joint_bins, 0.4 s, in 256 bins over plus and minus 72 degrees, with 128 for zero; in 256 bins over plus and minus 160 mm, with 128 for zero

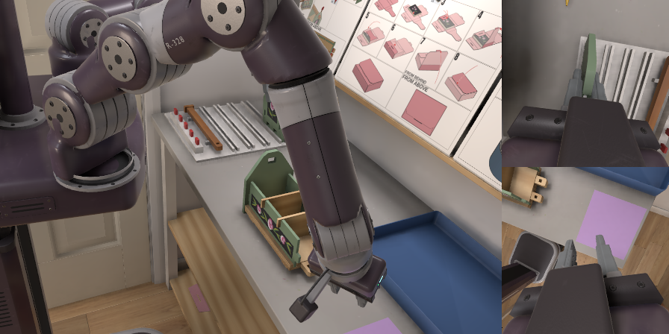R joints 50 46 0 109 -124 -37 44, 406 -427 184, 40 30 -87, 60 -80 0, 34. L joints 29 86 -9 39 -155 -71 56, 591 381 126, 11 -39 -91, -99 -11 -7, 14. Torso joints 771. Base. Camera 54 -876 734, 30 79 -53, 95 -32 7

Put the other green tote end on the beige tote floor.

128 128 128 128 128 128 128 91 128 118 130 139 128 130 127 3 128 128 128 128
